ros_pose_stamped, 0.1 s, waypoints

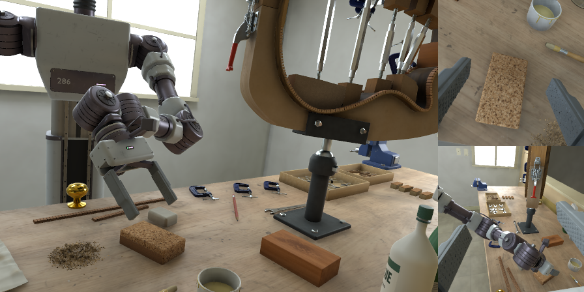R 434 -187 478, 6 100 -7, 94 -3 34, 104. L 661 85 85, 63 39 -67, 53 -85 0, 92. Camera 1219 -80 326, -87 45 -20, 43 89 12
right_pose: {position: {x: 0.4345, y: -0.1873, z: 0.4776}, orientation: {x: -0.436, y: -0.587, z: -0.570, w: 0.375}}
right_gripper: {position: 0.1040}
left_pose: {position: {x: 0.6611, y: 0.0846, z: 0.0853}, orientation: {x: -0.879, y: -0.252, z: -0.390, w: 0.111}}
left_gripper: {position: 0.0917}

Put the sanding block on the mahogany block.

right_pose: {position: {x: 0.4353, y: -0.1880, z: 0.4779}, orientation: {x: -0.436, y: -0.587, z: -0.570, w: 0.374}}
left_pose: {position: {x: 0.6611, y: 0.0844, z: 0.0753}, orientation: {x: -0.878, y: -0.254, z: -0.389, w: 0.113}}
left_gripper: {position: 0.0817}
